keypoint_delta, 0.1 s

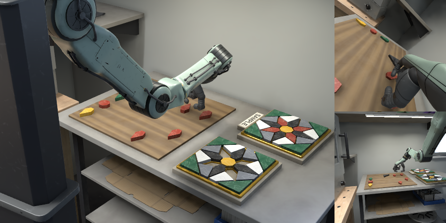R 98 765 1481, 3 100 2, -58 1 81, 21, tips 22 28 129, 23 84 130, 8 52 85, -13 48 76. Base. Camera 821, 0 47 88, 100 -1 0

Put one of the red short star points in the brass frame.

R487513534497501495492500504t500496500i500504501m500500505r500500504 B500500500
